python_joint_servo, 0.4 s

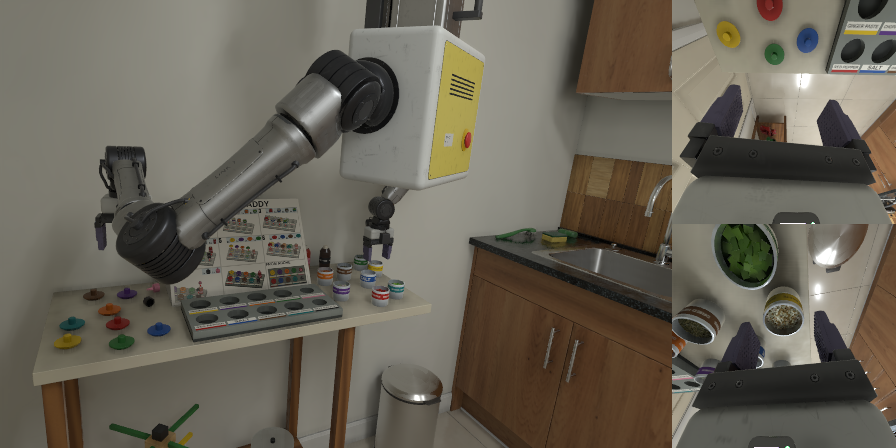R joints 60 77 -120 109 54 -40 82, 270 -458 74, -1 0 -100, -51 -86 1, 68. L joints 29 38 -25 100 47 -109 -12, 501 326 238, 0 0 -100, -64 -77 0, 94. Torso joints 570. Base. Camera -346 858 537, 50 -83 -24, -84 -53 8
right.servo_j([1.051, 1.340, -2.089, 1.895, 0.941, -0.700, 1.424])
right.gripper.move(0.068)
left.servo_j([0.504, 0.659, -0.444, 1.747, 0.820, -1.901, -0.208])
left.gripper.move(0.094)
torso.move(0.570)
base.move(0.000, 0.000, 0.000)

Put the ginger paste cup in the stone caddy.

right.servo_j([1.027, 1.315, -2.090, 1.866, 0.926, -0.676, 1.441])
